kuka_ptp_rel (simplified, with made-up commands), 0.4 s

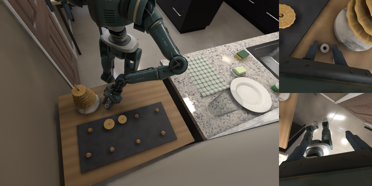R joints -15 134 55 138 -39 78 -110, 234 -168 364, 0 0 -100, 0 -100 0, 110. L joints 52 61 -89 115 24 -43 -123, 453 206 23, 57 -24 -79, -39 -92 -1, 42. Torso joints 489. Base. Camera 647 490 758, -45 -17 -88, -47 88 7

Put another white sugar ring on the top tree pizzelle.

R: PTP_REL {A1 -0.02, A2 0.08, A3 0.03, A4 -0.03, A5 0.02, A6 -0.03, A7 0.02}
L: PTP_REL {A1 -0.33, A2 -0.22, A3 0.00, A4 -0.38, A5 -0.45, A6 0.08, A7 0.41}
L: GRIP(20.3)
